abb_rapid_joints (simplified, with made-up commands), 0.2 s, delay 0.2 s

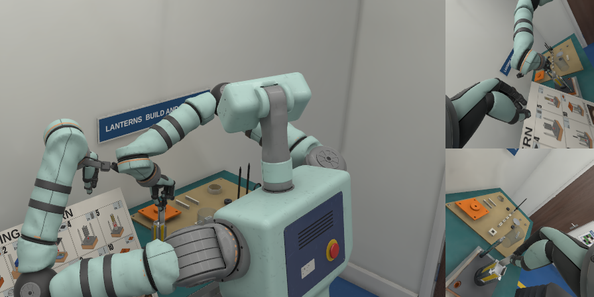R joints 126 26 -103 91 -113 133 -52, 440 -49 172, 1 -6 -100, -12 -99 5, 0, tips 13 33 104, 14 43 106, 5 37 54. L joints 61 52 8 123 139 -132 59, 425 200 324, 10 -14 -99, -58 80 -17, 9, tips 13 -29 105, 18 -50 105, 4 -50 106. Torso joints 201. Base. Camera -573 1013 957, 57 -73 -39, -78 -63 5
T_ROB_R: MoveAbsJ [125.8,26.0,-103.2,90.7,-113.0,132.5,-51.8], v10, fine, tool0;
T_ROB_R: g_MoveTo 0.0;
T_ROB_R: Set_thumb [13.0,33.5,104.1];
T_ROB_R: Set_index [14.4,43.5,105.7];
T_ROB_R: Set_middle [5.3,37.1,53.9];
T_ROB_L: MoveAbsJ [60.5,52.0,8.3,122.5,138.9,-132.0,59.3], v10, fine, tool0;
T_ROB_L: g_MoveTo 8.5;
T_ROB_L: Set_thumb [12.9,-29.0,104.8];
T_ROB_L: Set_index [17.7,-50.3,105.5];
T_ROB_L: Set_middle [3.5,-49.9,105.6];
Set_torso [201.1];
Set_base [0.0,0.0,0.0];

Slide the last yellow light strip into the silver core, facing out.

T_ROB_R: MoveAbsJ [121.5,24.5,-103.4,90.8,-114.2,129.5,-47.7], v100, fine, tool0;
T_ROB_R: g_MoveTo 0.5;
T_ROB_R: Set_thumb [14.2,40.9,101.5];
T_ROB_R: Set_index [15.0,36.3,103.4];
T_ROB_R: Set_middle [5.2,37.2,54.3];
T_ROB_L: g_MoveTo 8.4;
T_ROB_L: Set_index [17.7,-50.4,104.9];
T_ROB_L: Set_middle [3.6,-49.8,105.6];
Set_base [0.1,0.1,0.0];
